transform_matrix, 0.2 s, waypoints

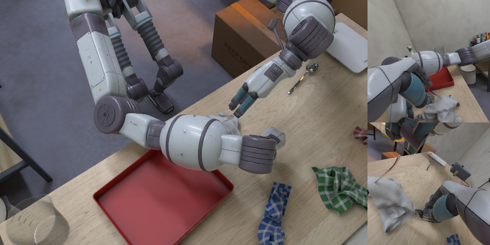R 871 -28 872, -2 0 -100, -13 99 1, 0, tips 19 61 150, 32 60 153, 5 60 151. L 749 -44 1025, -17 -32 -93, -30 92 -26, 22, tips 21 -37 153, 29 -79 155, 6 -79 154. Base. Camera 1069 -467 1790, -41 29 -87, 58 82 0
right matrix: -0.991 -0.130 -0.022 0.871 -0.130 0.991 0.003 -0.028 0.021 0.006 -1.000 0.872; gripper: 0.000; thumb: 0.019 0.061 0.150; index: 0.032 0.060 0.153; middle: 0.005 0.060 0.151
left matrix: -0.938 -0.299 -0.174 0.749 -0.235 0.919 -0.316 -0.044 0.254 -0.255 -0.933 1.025; gripper: 0.022; thumb: 0.021 -0.037 0.153; index: 0.029 -0.079 0.155; middle: 0.006 -0.079 0.154
base: 0.000 0.000 0.000

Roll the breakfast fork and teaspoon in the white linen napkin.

right matrix: -0.991 -0.129 -0.037 0.873 -0.129 0.992 -0.004 -0.030 0.037 0.001 -0.999 0.848; thumb: 0.024 0.075 0.144; index: 0.029 0.049 0.148; middle: 0.007 0.058 0.151
left matrix: -0.938 -0.299 -0.175 0.749 -0.234 0.920 -0.315 -0.044 0.255 -0.254 -0.933 1.024
